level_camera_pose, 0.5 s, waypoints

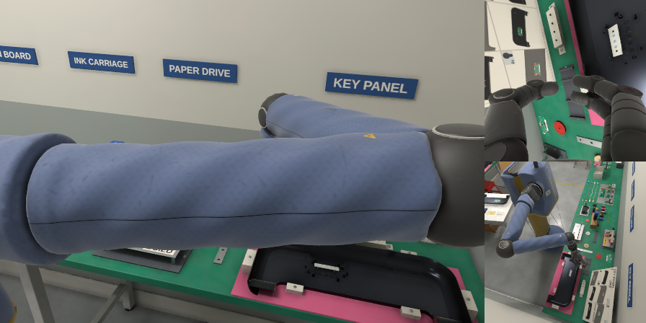R 190 565 823, 42 83 36, -48 54 -69, 20, tips 0 -22 159, 15 20 160, -15 20 160. Base. Camera 680, 1 45 89, 100 -2 0
R548641456542583536452554431020t500500500i500500500m500500500 B500500500

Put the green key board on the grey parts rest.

R532642493535582545417550475020m500499500
